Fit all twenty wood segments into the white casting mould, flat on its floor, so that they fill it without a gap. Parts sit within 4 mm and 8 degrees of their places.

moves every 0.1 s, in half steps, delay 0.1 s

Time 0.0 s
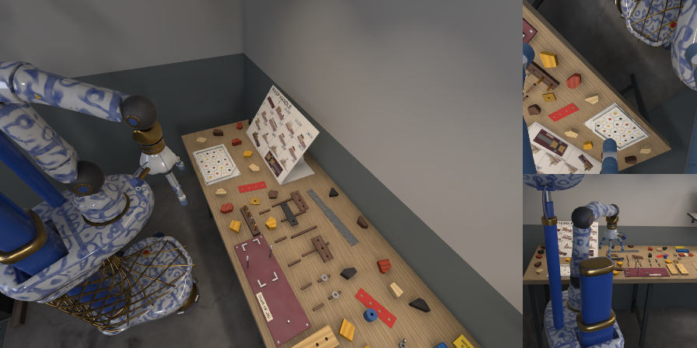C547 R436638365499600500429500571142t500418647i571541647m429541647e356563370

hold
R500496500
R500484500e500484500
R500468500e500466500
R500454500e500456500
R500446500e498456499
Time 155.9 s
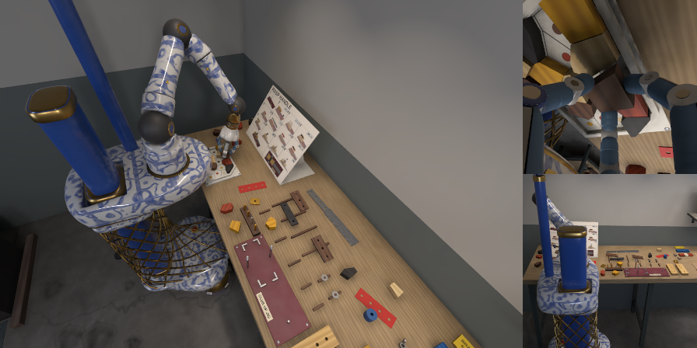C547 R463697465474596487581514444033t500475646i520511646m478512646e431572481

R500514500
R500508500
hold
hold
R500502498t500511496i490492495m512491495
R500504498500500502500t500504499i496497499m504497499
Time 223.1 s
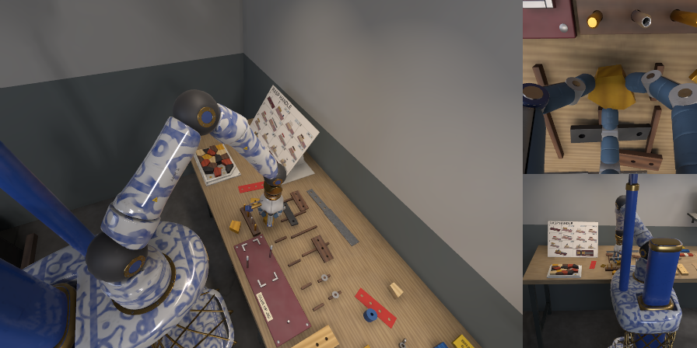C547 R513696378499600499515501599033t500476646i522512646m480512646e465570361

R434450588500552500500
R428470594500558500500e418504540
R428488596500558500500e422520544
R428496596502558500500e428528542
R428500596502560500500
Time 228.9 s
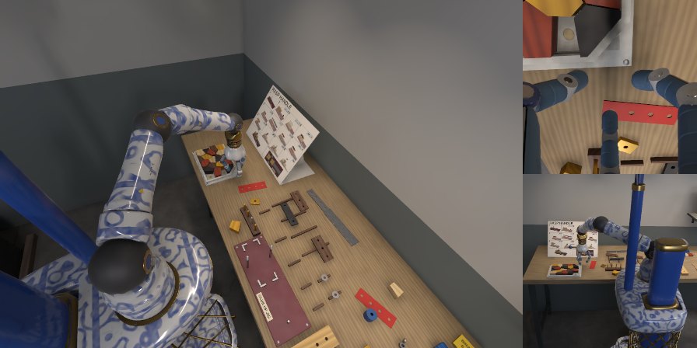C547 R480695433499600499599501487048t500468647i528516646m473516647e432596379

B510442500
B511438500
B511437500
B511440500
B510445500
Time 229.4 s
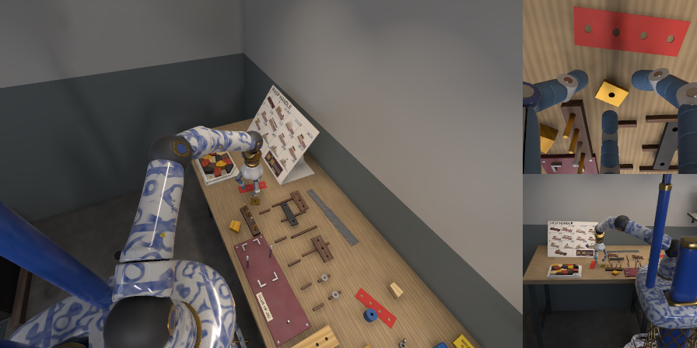C547 R501695404499600500599501487048t500468647i528516646m473516647e454596348

B509452500
B507462500
B505474500
B502486499
B503491499
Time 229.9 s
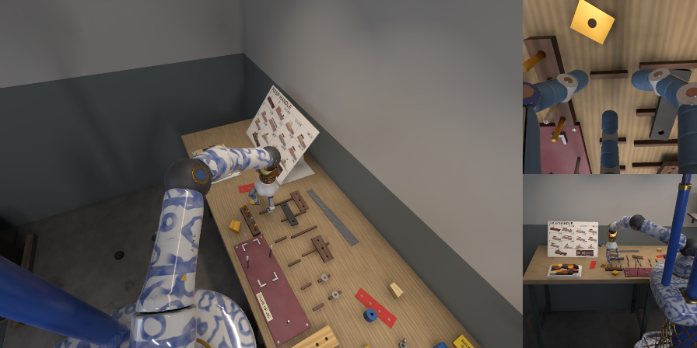C547 R512695389499600500599501487048t500468647i528516646m473516647e465596334

B510485500
B518472500
R506498496500500500500 B523464500
B522465500
B516474500
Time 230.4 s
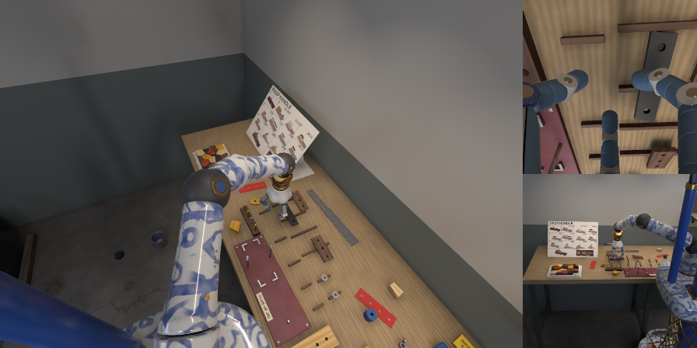C547 R524694381499600499599501487048t500468647i528516646m473516647e476596326

B507488500
hold
hold
hold
hold
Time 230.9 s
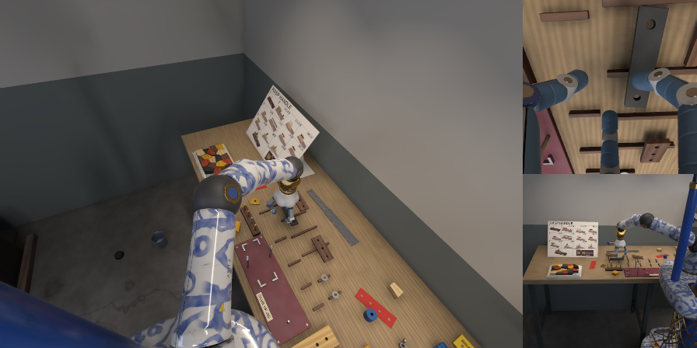C547 R529695378499600499599501487048t500468647i528516646m473516647e482596322

hold
R500500500
hold
hold
R512500490
R528500480
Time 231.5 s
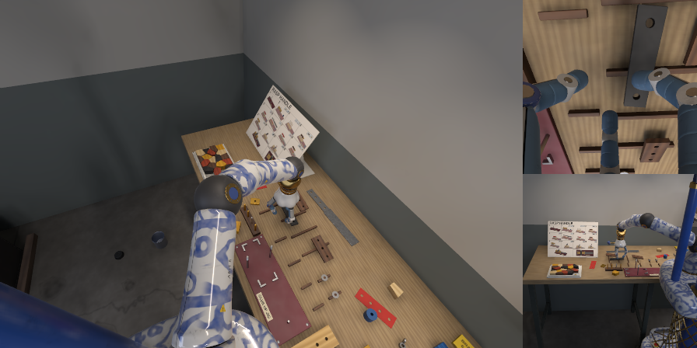C547 R530695377499600499599501487048t500468647i528516646m473516647e483596322

R552500462
R572500444500498500500
R588498434
R596498428500498500500e554488490
R598500426e558494490
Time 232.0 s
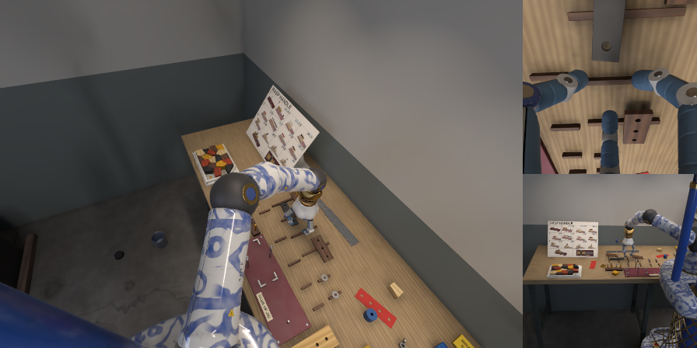C547 R549695363499600500599501488048t500468647i527516646m473516647e494592320

R598500426500498500500e562496488
R600500426
R598500428
R598500428500498500500
R598500426
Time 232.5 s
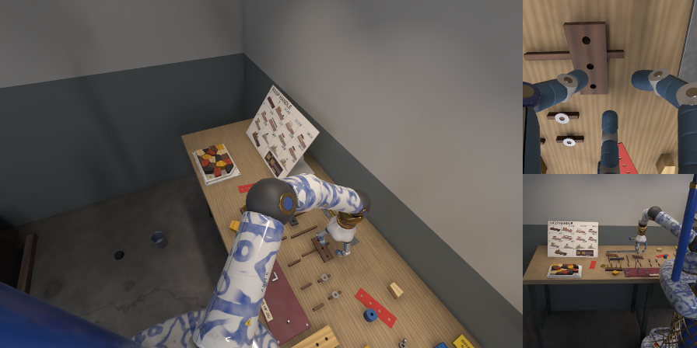C547 R573695345498600500599502489048t500468647i528516646m473516647e508591316

R598500426
R598500428500498498500e566520472
R598500426e568526470
R596500426
R596500428500498500500
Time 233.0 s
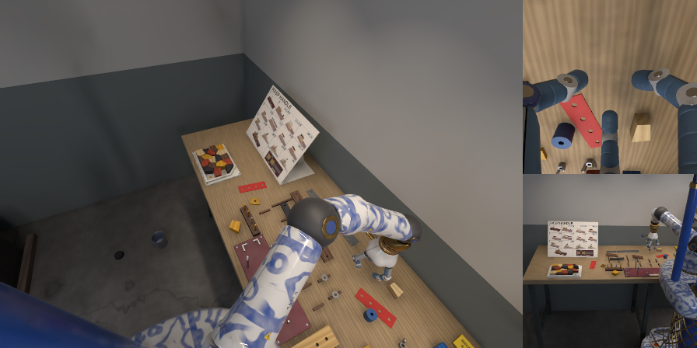C547 R600695325498600500600502491048t500468647i527516646m473516647e528596308

R590502432
R570508448
R548514464500500498500
R526516482
R510516494
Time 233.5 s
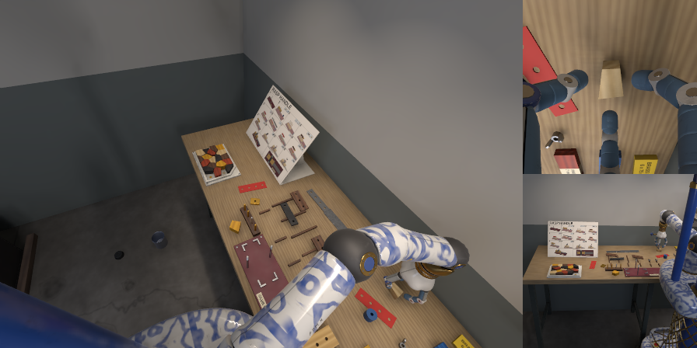C547 R619697311498600500600502492048t500468647i527516646m473516647e545604297

hold
hold
hold
R498510498500498498500t500505500i496497500m505497500
R496518496
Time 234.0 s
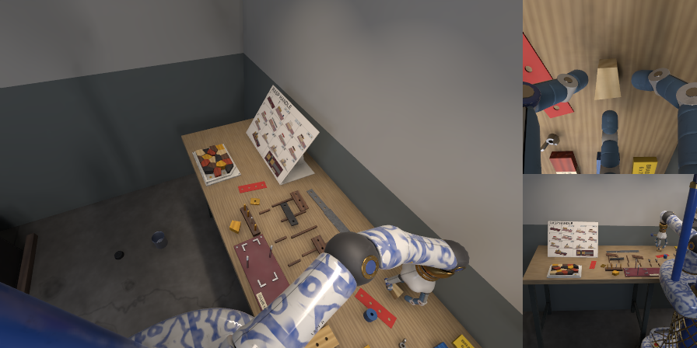C547 R619699311499600500600501492048t500468647i527516646m473516647e546606296

R496516496t500505500m505497500
R498512498t500505500i496498500m505497500
Rt500505500i496498500m505497500
R500502500t500505500i496498500m505497500
Rt500505500i496498500m505497500
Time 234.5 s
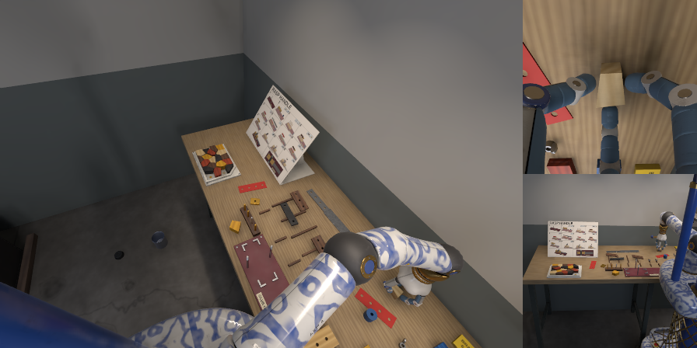C547 R619702310499600500600501493031t500477647i521512646m481511647e546607297

Rt500505500i496498500m505497500
Rt500503500i496498500m505497499
Rt500503498i496498498m505497497
R498498502t500505497i494496497m507496496
R494486512t500510496i489493494m511493494
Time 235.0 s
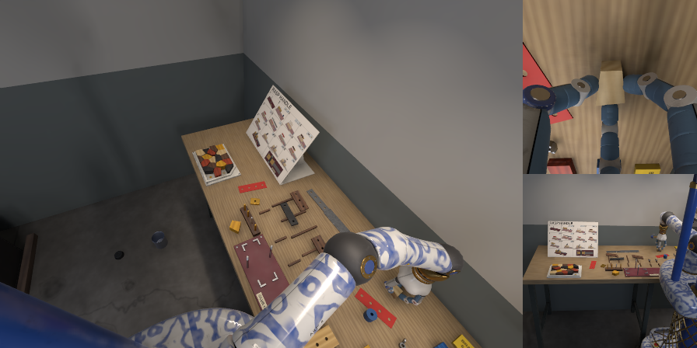C547 R619702310499600500600501493024t500480647i519511647m484509647e546607296

R488470526t500513494i484490491m515491491
R478458544t500513494
R472454558e470484526
R476466552i485490492m514492492
R484486534i485489492
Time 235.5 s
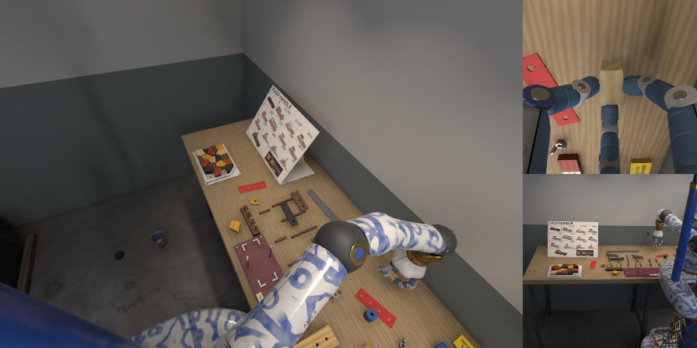C547 R614693321500600500600500493022t500481646i518511646m486508646e541603300

R492496516500500502500
hold
hold
hold
B499502500
B495508500
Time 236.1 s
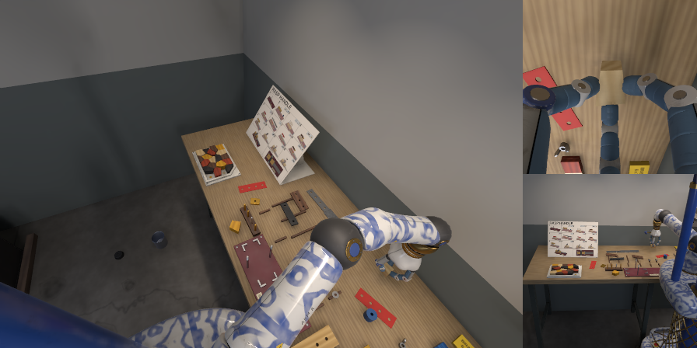C547 R612693324499600500600501493022t500481646i518511646m486508646e539603302

B491517500
B486525500
B483530500
Ri486488492m513492493 B481533500
B481534500
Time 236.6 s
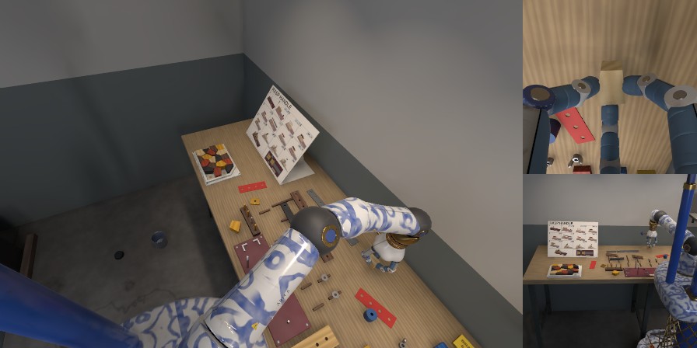C547 R599693333499600500600501493022t500481646i518511646m486508646e527603311

B482532500
B485528500
Rt500510496i490491494m509495496 B488521500
B493514500
B497507500
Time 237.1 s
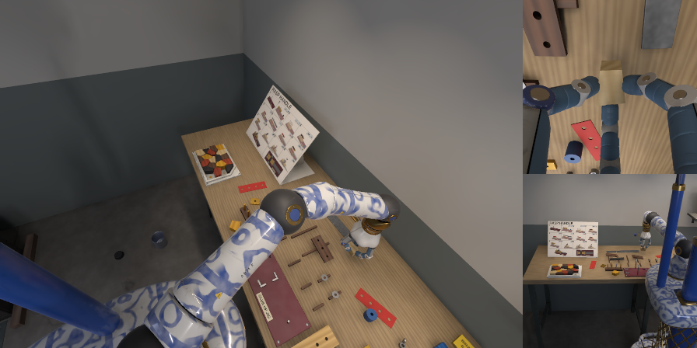C547 R587693342499600500600501493022t500481646i518510646m486509646e515603319

B500508500
B500517500
B499530500
B499539501
B499542501
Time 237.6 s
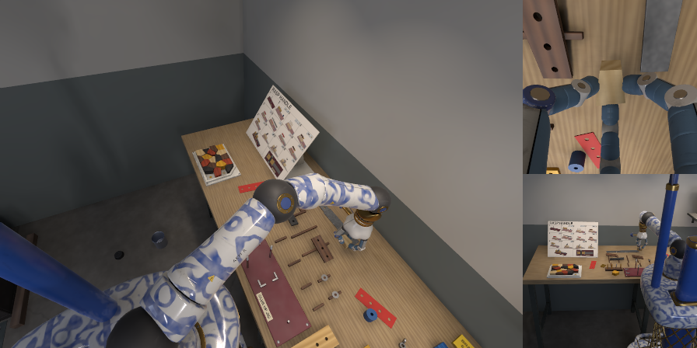C547 R582693353499600500600501493022t500481646i519510646m486509646e509603330

B499540500
B500535500
B500526500
B500515500
Rt501510495i489490494m508494496
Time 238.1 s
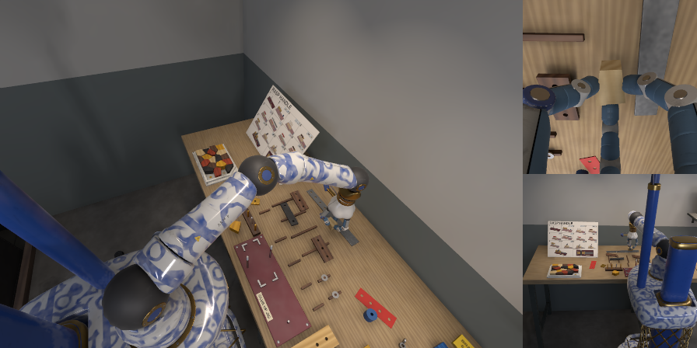C547 R574693368499600500600501493022t500481646i519510646m486509646e502603345

hold
hold
hold
hold
hold
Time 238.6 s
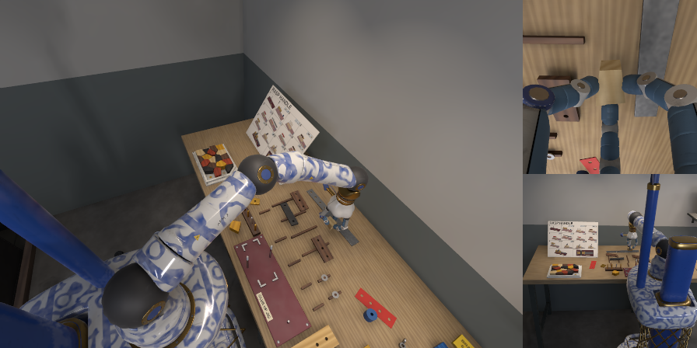C547 R574693367499600500600501493022t500480646i519510646m486508646e502603345

R488496508
R472494518
R448494534500502500500
R428496548500504500500t501511495m507495496
R412498558
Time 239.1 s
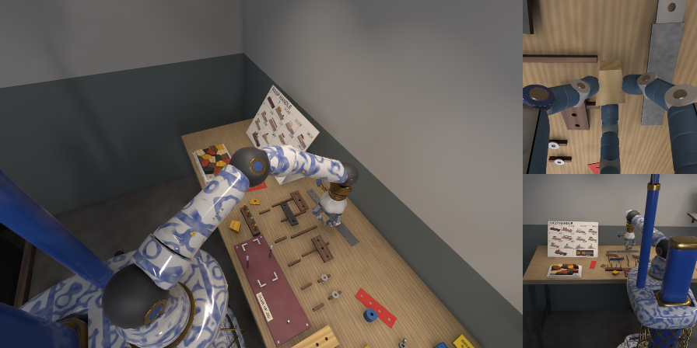C547 R566692373499600500600501492022t500480646i519510646m486508646e497600348

R404498562500504500500
R402498564e424482536
R402498564498504500500
R402500564
R402500564500504502500
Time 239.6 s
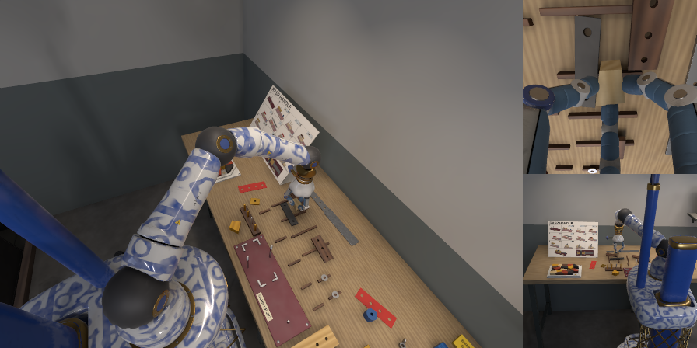C547 R541692389500600499599500489022t500481646i519510646m486508646e477593358

R402500564t501511495i488491494m506495497
R402498564500504502500
R402498566500504500500e434504516
R404500564500504500500e434510516
R404500564
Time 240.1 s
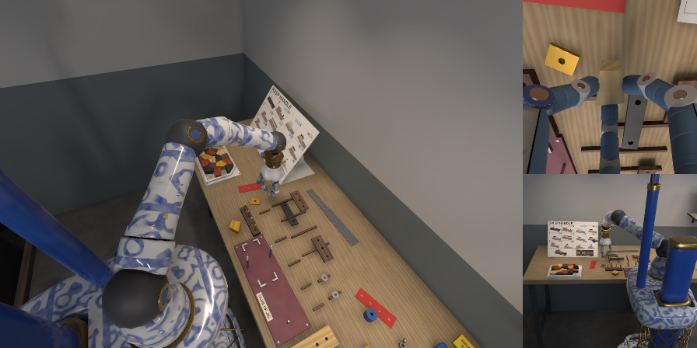C547 R514691407500600499599500485022t500481646i518510646m485508646e459591362

R402500564500502502500
R402500564500504502500
R402500564502504500500
R402498564502504500500
R404498562502504500500e458530508
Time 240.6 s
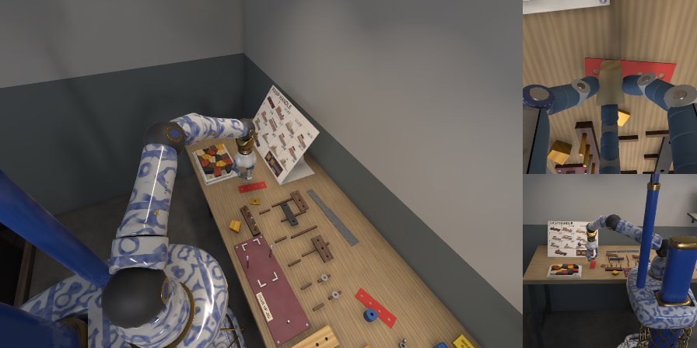C547 R485691426500600499598500482022t500481646i518510646m485508646e442596365

R408500560t501511495i489490493m506495497
R412500558502502500500
R430500546t501512495i488489493m507495497
R450504532502502502500t501514494i487488492m509494495
R476504516t501512494i488489493m507495496
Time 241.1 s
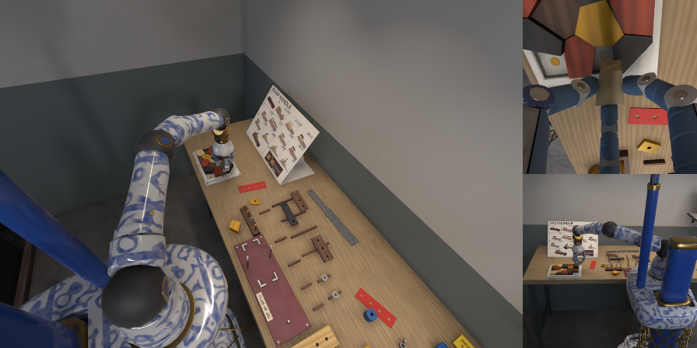C547 R465692439500600500598500479022t500481646i518510646m485508646e436605367

R492504506t501512495i489490494m506496497
R500502500500500500500t501512495
Rt501512495
hold
R500500500
hold
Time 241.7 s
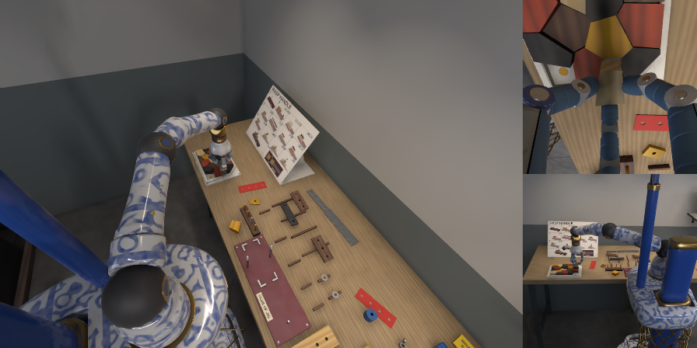C547 R464692440500600500598500479022t500481646i518510646m485508646e436606367

R502502498502500498500
R504506496
R504510496502500498500
R502514500
R500516500
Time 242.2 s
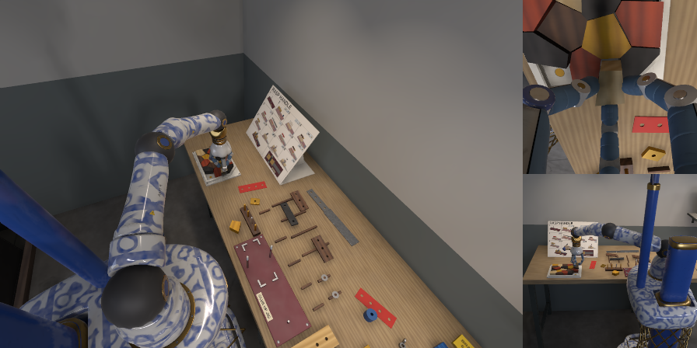C547 R464694440501600502598499479022t500481646i518510646m485508646e435605367

R500518500
R500518500
R500514500t501512494i489489493
R500508500
hold
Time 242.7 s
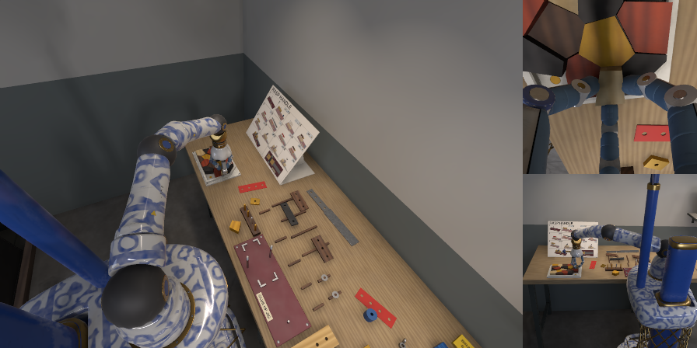C547 R464699440501600502598499479022t500481646i518510646m485508646e435608368

hold
hold
R500500498500502502500t500506498i494494497m503498499
R500502498t500500501i499500500m501500500
Rt500499500i501500500m499500500
Rt500499499i501501500m498501500
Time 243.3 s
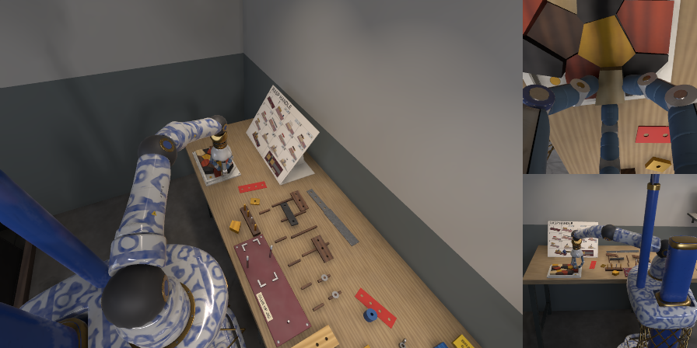C547 R464699440500600502598500478025t500479647i519511646m484509647e436608368

R500498500t500498499i502501500
R500494500t500498500i502501500m497502500
R500486500t500492500i508504500m490506500
R502480496t500487500i512507500m486508500
R504478484498506500500t500487500i511506500m487508500
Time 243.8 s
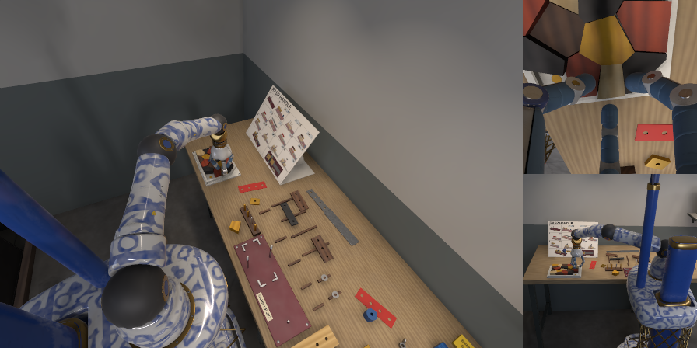C547 R464697440500600502598500478037t500473646i524514646m478512647e436608367

R506482468498516500500i506503500
R510486440498528500500i502501500e460452480
R512488410498538502500e450438472
R510492388498548502500
R508498378498552500500
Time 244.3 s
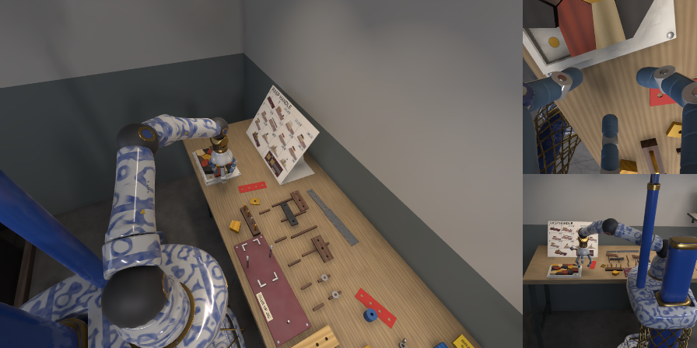C547 R467693421499600501588501452059t500463646i532518646m468519647e426592361

R510500376498554500500
R512500376496554500500e474450466
R520500376496554500500e482458470
R528500378496554500500e494464474
R542500386498552500500e510470484
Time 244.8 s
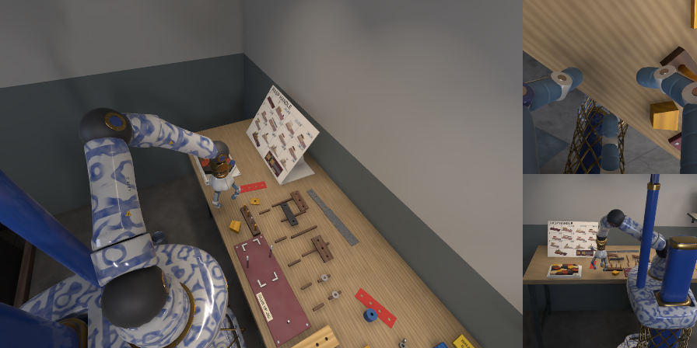C547 R470693391500600500558500418059t500463646i532518646m468519647e420580354

R550504396498550500500e522480494
R548514422498540500500e528496506
R536524450498526500500
R522524474498514500500
R508520490
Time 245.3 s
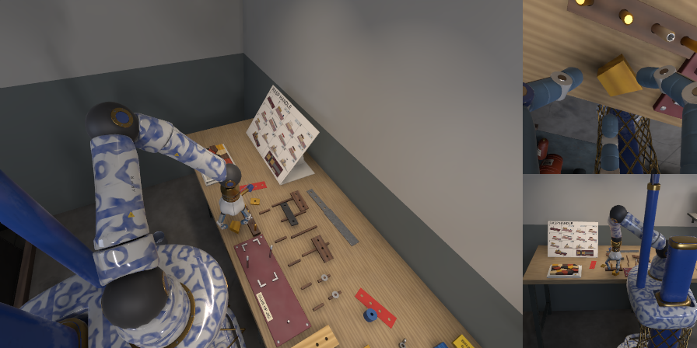C547 R481697370499600500526500403059t500463646i532518646m468519647e426576353

hold
R500504500
hold
hold
R502508500500502500500t500502500i498499500m502498500
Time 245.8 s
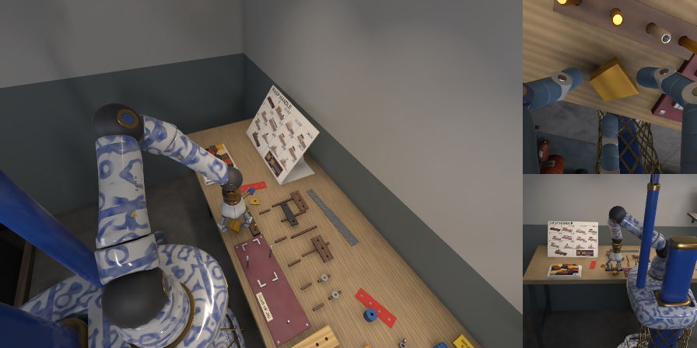C547 R481699369499600499525500403059t500463646i532518646m468519647e428577354

R502518500t500505500i496498500m504497500
R502520500m504497500
R500514500t500504500i496498500m505498500
R500506500t500504500i496498500m505498500
R500502500t500504500i496498500m504498500
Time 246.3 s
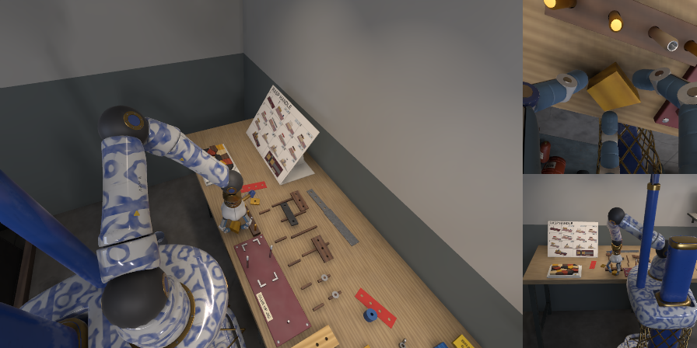C547 R481703369499600499524500403048t500468646i528516646m472516647e429580356

Rt500504500i496498500m504497500
Rt500504500i496498500m504497500
Rt500504500i496498500m504497500
Rt500502500i496498500m501500500
R500496500t500502499i497498499m504498498
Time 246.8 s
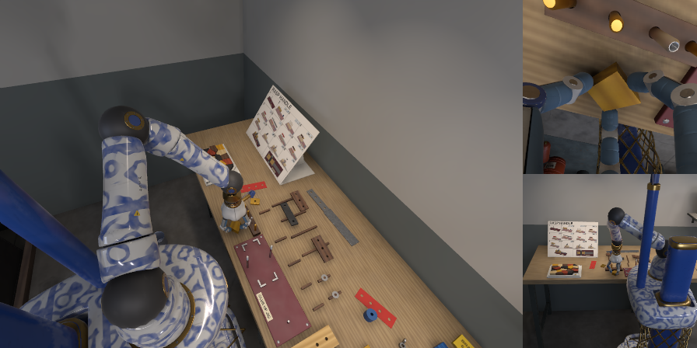C547 R481703369499600499524500403038t500473647i523514647m477513647e429580356

R500486500t500507497i491495496m510494495
R500472502500498500500t500512495i486492493m517490492
R496458508500486500500t500514495i483491492m518489492
R490452518500470500500t500513495e480476478
R484466530500450500500
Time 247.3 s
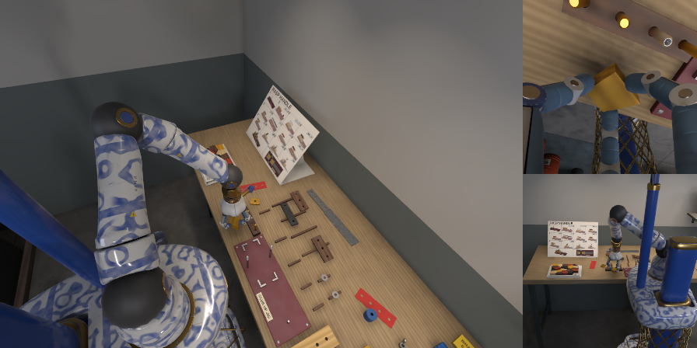C547 R481696371499600500531500405034t500475646i521512646m478513646e428576353

R480486540500432500500i485492493
R480496544500424500500m517489491
R478498546500422500500
R476500546500420500500e500502502
R476500548500420500500
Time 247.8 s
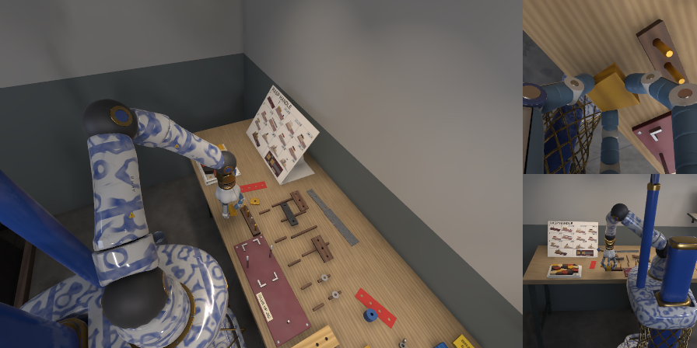C547 R475693382499600499583500444034t500475646i521512646m478513646e427573351

R476500548500420500500
R476500546502420500500
R476498546502420500500
R476498548500420500500e506506508
R476500548500422502500e506510510
